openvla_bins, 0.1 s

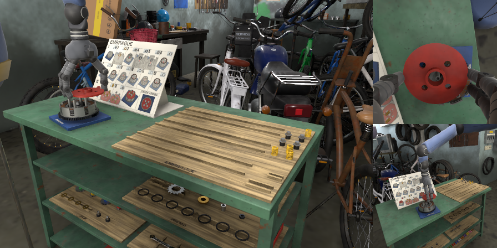R -368 -130 1081, 0 93 37, -79 23 -57, 115, tips 0 -67 178, 15 68 179, -15 73 178. Base. Camera 403, 0 -93 -37

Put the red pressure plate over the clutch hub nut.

119 128 130 128 128 128 168 128 128 128 128 128 128 128 128 128 128 128 128
